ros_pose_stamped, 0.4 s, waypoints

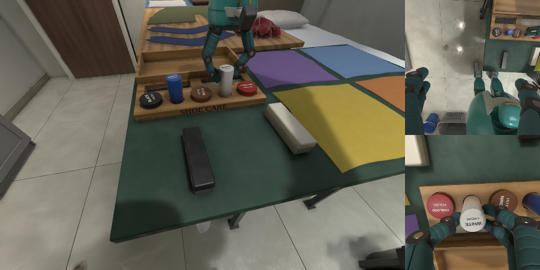R 512 -140 874, 0 0 -100, -1 100 0, 24, tips 0 -22 145, 12 22 146, -12 16 146. L 399 182 1255, 0 0 -100, 0 -100 0, 126, tips 0 75 145, 12 -74 147, -12 -74 147. Base. Head -12 48. Camera 185 -16 1041, 65 -14 -74, -21 -98 0
right_pose: {position: {x: 0.5116, y: -0.1404, z: 0.8739}, orientation: {x: -0.004, y: 1.000, z: -0.001, w: 0.001}}
right_gripper: {position: 0.0241}
right_thumb: {thumb_x: 0.0000, thumb_y: -0.0222, thumb_z: 0.1450}
right_index: {index_x: 0.0115, index_y: 0.0218, index_z: 0.1464}
right_middle: {middle_x: -0.0115, middle_y: 0.0162, middle_z: 0.1461}
left_pose: {position: {x: 0.3992, y: 0.1819, z: 1.2547}, orientation: {x: 1.000, y: 0.000, z: 0.000, w: 0.001}}
left_gripper: {position: 0.1261}
left_thumb: {thumb_x: 0.0000, thumb_y: 0.0751, thumb_z: 0.1454}
left_index: {index_x: 0.0115, index_y: -0.0741, index_z: 0.1465}
left_middle: {middle_x: -0.0115, middle_y: -0.0741, middle_z: 0.1465}
base: {forward: 0.0000, left: 0.0000, turn_left: 0.000}
head: {pan: -0.209, tilt: 0.839}

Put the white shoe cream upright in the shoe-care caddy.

right_pose: {position: {x: 0.5116, y: -0.1405, z: 0.8661}, orientation: {x: 0.000, y: 1.000, z: 0.000, w: 0.000}}
right_gripper: {position: 0.0101}
right_thumb: {thumb_x: 0.0000, thumb_y: -0.0150, thumb_z: 0.1429}
right_index: {index_x: 0.0115, index_y: 0.0148, index_z: 0.1444}
right_middle: {middle_x: -0.0115, middle_y: 0.0110, middle_z: 0.1443}
left_pose: {position: {x: 0.3992, y: 0.1820, z: 1.2547}, orientation: {x: 1.000, y: 0.000, z: 0.000, w: 0.000}}
base: {forward: -0.0005, left: 0.0001, turn_left: 0.001}
